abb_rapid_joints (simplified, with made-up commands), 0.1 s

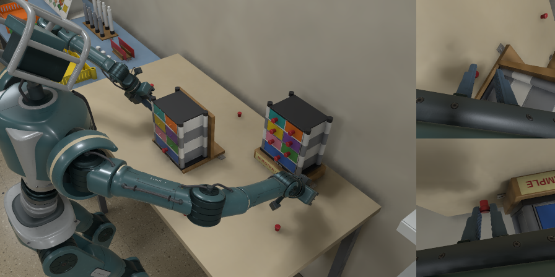R joints 84 58 -107 62 -81 23 -2, 663 -476 60, 72 4 -69, -7 100 -1, 17. L joints 105 56 -123 122 -123 42 -71, 480 179 90, 51 -28 -81, 34 -80 49, 31. Torso joints 398. Base. Camera -166 -988 1088, 46 59 -66, 80 -61 2
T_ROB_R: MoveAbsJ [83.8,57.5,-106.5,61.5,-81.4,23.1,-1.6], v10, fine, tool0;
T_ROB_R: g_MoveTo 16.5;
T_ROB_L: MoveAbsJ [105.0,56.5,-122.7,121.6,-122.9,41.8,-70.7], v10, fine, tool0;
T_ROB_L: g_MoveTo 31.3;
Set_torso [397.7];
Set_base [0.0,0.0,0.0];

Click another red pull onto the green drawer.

T_ROB_R: MoveAbsJ [84.5,57.9,-106.4,62.0,-81.6,23.9,-1.4], v60, fine, tool0;
T_ROB_R: g_MoveTo 0.1;
Set_base [0.2,0.0,0.0];
